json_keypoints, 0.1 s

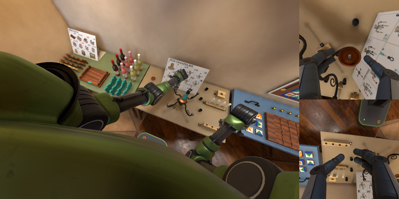R 402 -400 1141, -1 3 -100, -21 98 3, 22, tips 0 -20 146, 12 19 146, -12 19 146. L 698 -8 988, -3 -1 -100, 98 18 -3, 71, tips 0 45 145, 12 -43 147, -12 -43 147. Base. Camera 91 21 1828, 39 16 -91, 38 -92 0
{"right": {"points": [403.0, -403.8, 1260.5, 406.7, -420.0, 1139.9, 397.9, -379.3, 1141.3], "thumb": [0.0, -20.1, 145.5], "index": [11.5, 18.6, 146.2], "middle": [-11.5, 18.9, 146.2]}, "left": {"points": [701.7, -7.1, 1108.0, 742.6, 0.3, 986.5, 652.7, -16.1, 989.7], "thumb": [0.0, 45.3, 145.1], "index": [11.5, -43.2, 146.8], "middle": [-11.5, -43.2, 146.6]}, "base": [0.0, 0.0, 0.000]}

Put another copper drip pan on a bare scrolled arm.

{"right": {"points": [402.9, -403.8, 1260.6, 406.7, -420.2, 1139.9, 397.8, -379.1, 1141.4], "thumb": [0.0, -20.8, 145.1], "index": [11.5, 18.7, 146.2], "middle": [-11.5, 19.3, 146.2]}, "left": {"points": [701.6, -6.8, 1112.8, 743.2, 0.8, 991.2, 651.9, -15.9, 994.4], "thumb": [0.0, 45.6, 145.1], "index": [11.5, -44.3, 146.7], "middle": [-11.5, -44.2, 146.5]}, "base": [0.2, -0.1, 0.000]}
